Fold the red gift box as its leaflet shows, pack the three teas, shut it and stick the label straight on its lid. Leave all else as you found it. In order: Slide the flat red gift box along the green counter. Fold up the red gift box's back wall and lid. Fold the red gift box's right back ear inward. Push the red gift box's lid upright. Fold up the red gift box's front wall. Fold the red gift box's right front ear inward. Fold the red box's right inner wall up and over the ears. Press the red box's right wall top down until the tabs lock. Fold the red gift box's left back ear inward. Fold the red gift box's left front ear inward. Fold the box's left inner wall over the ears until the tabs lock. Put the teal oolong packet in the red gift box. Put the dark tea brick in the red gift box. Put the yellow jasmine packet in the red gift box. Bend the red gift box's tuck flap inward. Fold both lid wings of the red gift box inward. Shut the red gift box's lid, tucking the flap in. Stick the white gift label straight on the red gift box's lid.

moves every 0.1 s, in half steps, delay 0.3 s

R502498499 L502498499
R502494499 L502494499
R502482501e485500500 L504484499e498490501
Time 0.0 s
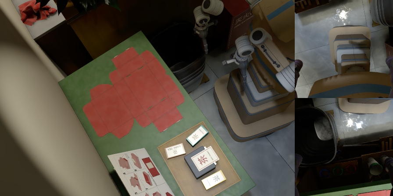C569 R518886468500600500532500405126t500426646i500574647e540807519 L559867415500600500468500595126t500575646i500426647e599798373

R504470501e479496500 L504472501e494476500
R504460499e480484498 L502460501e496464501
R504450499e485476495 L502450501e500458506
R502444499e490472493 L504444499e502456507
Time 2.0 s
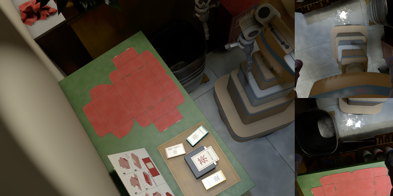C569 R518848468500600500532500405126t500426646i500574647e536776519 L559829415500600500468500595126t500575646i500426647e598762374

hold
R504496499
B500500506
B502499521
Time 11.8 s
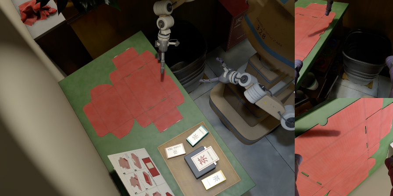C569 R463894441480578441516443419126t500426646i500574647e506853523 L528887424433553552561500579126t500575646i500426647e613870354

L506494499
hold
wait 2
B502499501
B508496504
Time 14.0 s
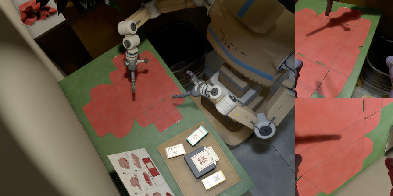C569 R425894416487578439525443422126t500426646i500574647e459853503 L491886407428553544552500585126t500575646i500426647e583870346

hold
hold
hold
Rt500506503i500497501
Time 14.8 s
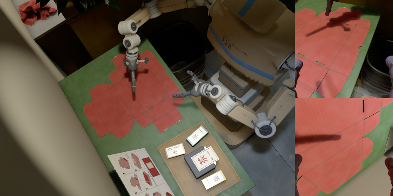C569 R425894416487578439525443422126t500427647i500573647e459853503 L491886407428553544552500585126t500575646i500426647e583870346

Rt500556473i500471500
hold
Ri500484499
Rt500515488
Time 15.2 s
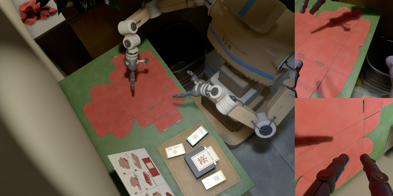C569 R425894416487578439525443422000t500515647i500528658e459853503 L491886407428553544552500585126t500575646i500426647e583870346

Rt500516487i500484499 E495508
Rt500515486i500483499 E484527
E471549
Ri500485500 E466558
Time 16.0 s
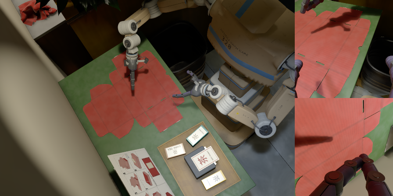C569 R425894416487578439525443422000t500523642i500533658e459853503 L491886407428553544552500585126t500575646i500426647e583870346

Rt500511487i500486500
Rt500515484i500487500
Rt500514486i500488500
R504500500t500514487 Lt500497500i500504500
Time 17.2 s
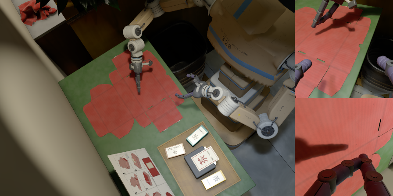C569 R430909418491578438531443424000t500521640i500533658e463859508 L493887406428553544552500585104t500561646i500441647e585870345

R505518503t500512490i500490499 L511504490t500492500i500510500
R511518502i500485498 L511504490t500492500i500505500
R534514502503500499500i500478497 L510506488t500492500i500504500
R564512507t500506494i500474496 L510506488t500492500
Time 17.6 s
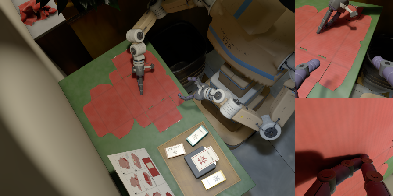C569 R431920418491577437533443425000t500522639i500535658e465862509 L495889403428553544552500585080t500552646i500456647e588871343

R584512513t500506494i500470495 L514504490t500503500i500503500
R593512518t500504496i500467495 L513504491499502502500t500491498i500519496
R595514518i500464493 L511504490t500498499i500503499
R593514518 L511504490t500485498i500515497
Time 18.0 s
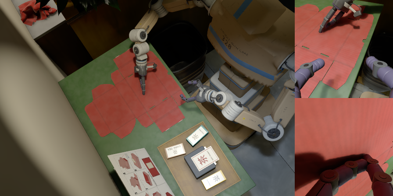C569 R436921419491576436532441426000t500527635i500537657e467864512 L497890400428553544552500585063t500542646i500462647e591872342

R593514518i500463492 L512504489t500500501i500491502
R593514518t500505496i500461491 L512504489
R571516514i500459490 L511504490t500505501
R547514511t500505496i500460491 L511504490i500495500
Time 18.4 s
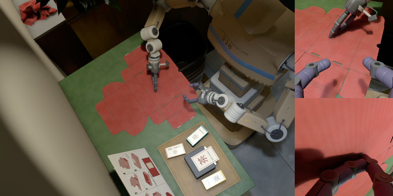C569 R453921421490576436532441426000t500527636i500534656e472865520 L499892398428553545553500585047t500536645i500472645e594872341

R528494508t500505496i500461491 L506506494
R515468507507498500500i500463492 L503508499
R492446505502504494500i500473496 L500510507
R474436507495512485500i500487499 L497510512
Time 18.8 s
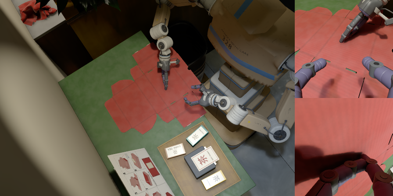C569 R466920423490576435531441426000t500526636i500533656e476867524 L501893396428553545553500585057t500537646i500464647e597873340

R455452512489520476500t500507494i500491500 L493510515
R439472514483528468500i500491500 L493512515
R431482516479532463500t500506493i500490500 L495512516
R428484516479534463500t500506494 L495512516
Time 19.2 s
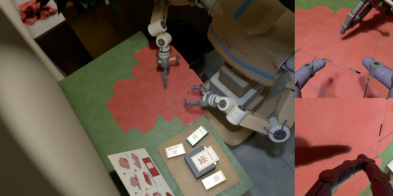C569 R465911425492576436525439425000t500524638i500531656e471861525 L500896397428553545553500585058t500537646i500463647e598874342

R429484515479534463500i500489500 L494512513
R429484515479534463500i500490499 L494512513
R431484516479534463500t500508493i500489499 L494512513
R434484515480532464500 L494512513
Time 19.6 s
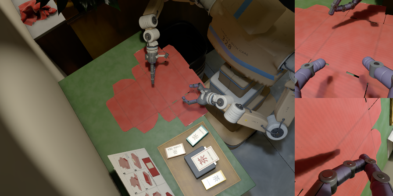C569 R450907428496568427490427433000t500525636i500533657e472856531 L498899401428553545553500585058t500537646i500463647e596876345

R432484514479534463500t500506495i500489499 L495512516
R429484515477534465500t500507495i500489499 L495510516
R432486514479534466500i500488498 L494510513
R432484514480534464500t500508494i500490499 L494512513
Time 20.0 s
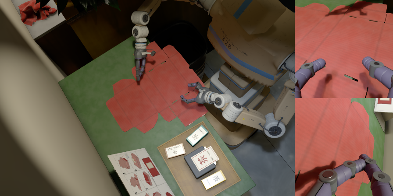C569 R434904431494557418454426451000t500525636i500533657e473856531 L496902403428553545553500585058t500537646i500463647e595878348

R432482514479534463500i500489499 L493512515
R434484515479534463500t500505496 L493512515
R434484515479534463500t500505496 L496512514
R435484513482532465500t500506495i500488499 L496510514
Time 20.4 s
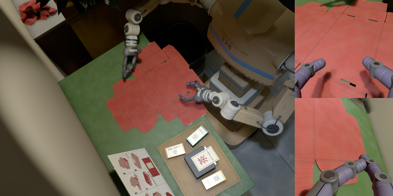C569 R418901434487546412425437478000t500527636i500534656e472860528 L494905407428553545553500585058t500537646i500463647e594880351

R457488508487524475500t500506495 L497506508
R485494502 L501502503
R502496501t500506496
Ri500488498
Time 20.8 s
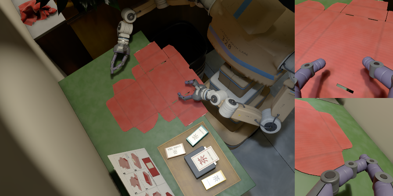C569 R403898437477537410409460507000t500527636i500534656e470861522 L492908410428553545553500585058t500537646i500463647e593881354

Ri500488499
Rt500505495
Rt500502497i500489500
Rt500481511i500502501
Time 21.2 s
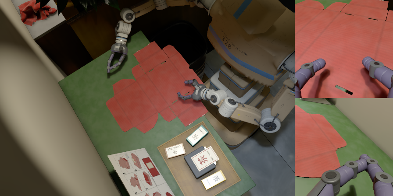C569 R400897437474536410407464512000t500527637i500534656e470862521 L492909410428553545553500585058t500537646i500463647e593881354

Rt500450520i500523499
Rt500420515i500541491
Rt500418499i500540488
Rt500447492i500525491
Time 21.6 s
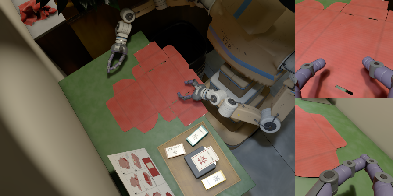C569 R400897437474536410407464512000t500524638i500534656e470862521 L492909410428553545553500585058t500537646i500463647e593881354

Rt500472491i500510496
Rt500490496i500502499
Ri500498500
Rt500509500i500489500 L500504500
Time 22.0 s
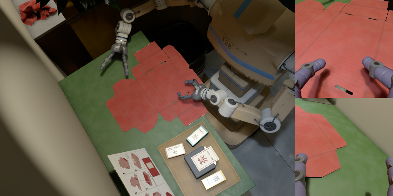C569 R400897437474536410407464512126t500429649i500577646e470862521 L492909410428553545553500585058t500537646i500463647e593881354

Rt500513500i500487500 L493520503
L490534505
Rt500507498i500491499 L490536505e491502511
Rt500506499i500490499 L492532505
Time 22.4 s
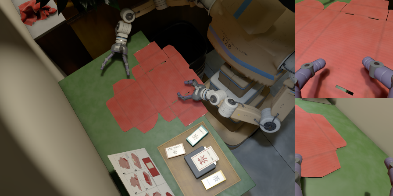C569 R400897437474536410407464512125t500429648i500570647e470862521 L491910410428553545553501585058t500537646i500463647e593881354

R503498499t500506500i500489500 L498522503498500503500
R503502499t500506500i500488500 L503510502495500508500
R500510500t500507500i500487500 L507510500489500514500
R497514501t500508500i500488500 L507508500486500519500
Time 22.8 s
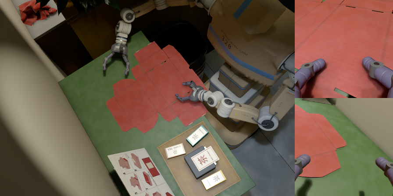C569 R400897437474536410407464512100t500440646i500557646e470862521 L489917411428552545553501585058t500537646i500463647e591882357

R497516501t500508500i500488500 L507508500482498522500
R497516501t500508500i500488500 L509508501481498523500t500501500
R497516501t500508500i500488500 L507508500481498523500
R497516501t500508500i500495500 L507508500481500523500
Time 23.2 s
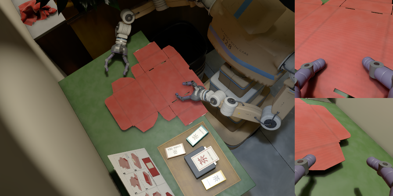C569 R400900438474536410408464512077t500449646i500542646e469862520 L489916412422546542553512584057t500537646i500463647e595884358

R497514501t500508500i500496500 L506508499481498523500t500502501
R496516500502498501500t500511500 L506510499482498517500
R496516500t500502500i500496500 L502512497486498510500t500503502
R497512501t500511498i500480495
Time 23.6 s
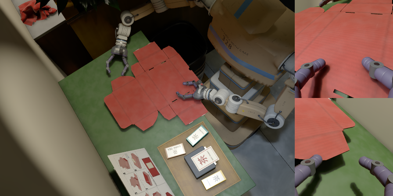C569 R399904438474536410407464512056t500459646i500531646e468862517 L490915413415535538549529582057t500536645i500463647e600887360

R500504500t500523493i500465486 Lt500504501
R500500500t500530490i500462481 Lt500505501
Rt500495502i500516505
hold
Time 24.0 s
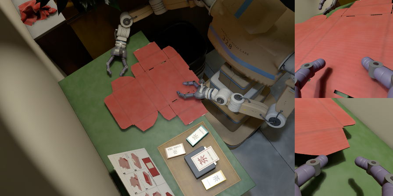C569 R398908438475536410408464511033t500470645i500519644e466861514 L491915413412531537547536581056t500536646i500463647e602888361

Ri500528510 Lt500504501
hold
hold
R500498500
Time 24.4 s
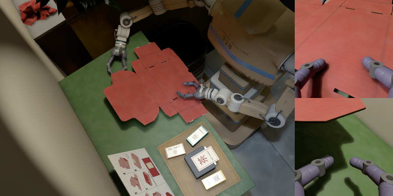C569 R397908438475536410407464511032t500473645i500521646e466861513 L490915413412531536547537581057t500537646i500463647e602888361

Lt500505501
hold
Li500499500
R504498498
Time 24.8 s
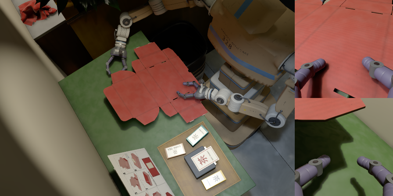C569 R397908438475536410407464511042t500470646i500529647e466861513 L490915413412531536547537581057t500537646i500463647e602888361

R506518487
R509540470501500498500
R513534446
R518512426501500498500
R525500416 Lt500505501
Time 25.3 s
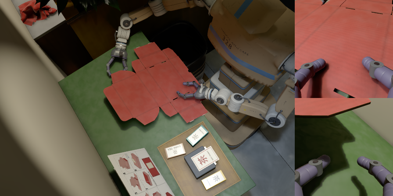C569 R398911436475536410407464511042t500470646i500529647e466862512 L490915413412531536546537581057t500537646i500463647e602888361

R526498414
R519496436
R513494461501500503500 L499512497497498498500
R508492484499498513500 L499512497499498494500
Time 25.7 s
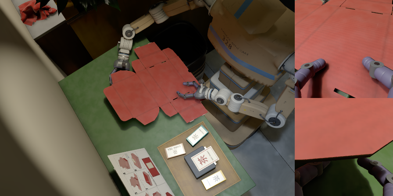C569 R402915420476537410407465511042t500470646i500529647e466866503 L490915412412531536546537581057t500537646i500463646e602888361

R506488499497494524500 L499512497502498489500
R505484503495490530500 L498514496505498484500t500506500i500498500
R507482504494488532500 L498514496505498482500
R507480504495488535500 L498514496505498482500
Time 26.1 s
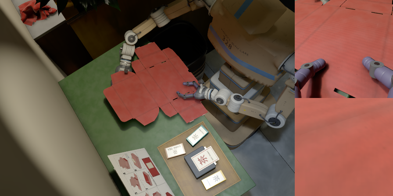C569 R404914412475535410409459510042t500470646i500529647e468869499 L490915412413533537547534581058t500537646i500463646e602888361

R507480504494490536500 L499516497506498483500i500498501e481490493
R508480503494490536500 L499516497506500483500t500505501
R506480502494490536500 L499518497507500481500
R505480503495488537500 L501520498508500479500
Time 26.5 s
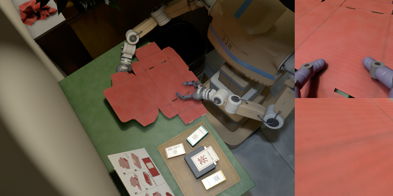C569 R404910413475525406421439504042t500470646i500529647e469869502 L490916412417540539550523583058t500538646i500463646e599887360

R505480503496490536500 L501520498508500479500
R505480503495490535500 L501522498507500481500t500505501
R506478502495490535500 L503522499507500481500
R512468507495490530500 L503524499507500481500i500497501
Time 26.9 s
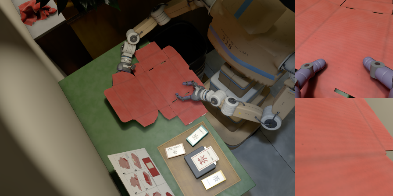C569 R405907414478515403440420501042t500470646i500529647e469869502 L489916412422546543552510584058t500538646i500464646e596885358

R524456515494490520500 L504524500505500484500t500504501
R537438523493488512500 L505522503i500496502
R549422531492488502500 Lt500503500i500498502
R556422535494486487500 Lt500493499i500509500
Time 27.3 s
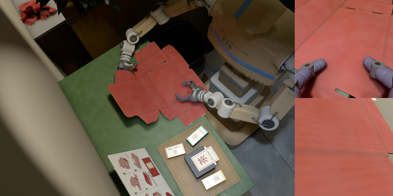C569 R407901415483506402460408502042t500470646i500529647e468867503 L488917411427551546553499585059t500540646i500464646e592883358

R558430536498484477500e515478571 Lt500485497i500520497
R554442534501484472500e510474559 L506522502501502491500t500480496i500528494
R554450531501484468500e511476547 Li500521496
R548460525505488465500 L510524499500500493500t500493499i500509499
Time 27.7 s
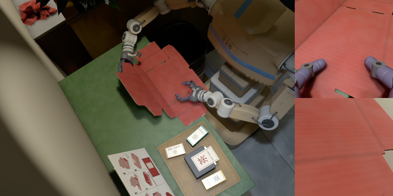C569 R418886422493501400457410502042t500470646i500529647e472866517 L488917411427552545553499585059t500539646i500464646e591883358

R544468523510490466500 Lt500501501i500497502
R542474524510490466500 Lt500505502i500492503
R542478524511492464500 Lt500506502i500490503
R547484527512494465500t500500501 Lt500507502i500489503
